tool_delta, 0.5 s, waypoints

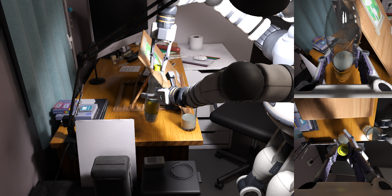R 26 324 896, -18 98 -5, 97 17 -14, 30. L -2 448 900, -56 31 77, 83 17 54, 54. Camera 608, -2 46 89, 100 5 0

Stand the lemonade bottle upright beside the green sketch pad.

R501501501499501502522 L501499500501499499494
